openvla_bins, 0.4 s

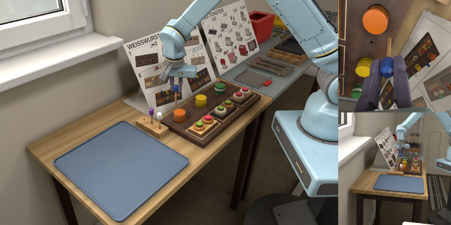R 17 -90 1015, -1 82 57, -99 -9 11, 16. Camera 647, 0 -82 -57

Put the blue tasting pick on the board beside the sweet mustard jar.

166 143 149 128 136 134 36
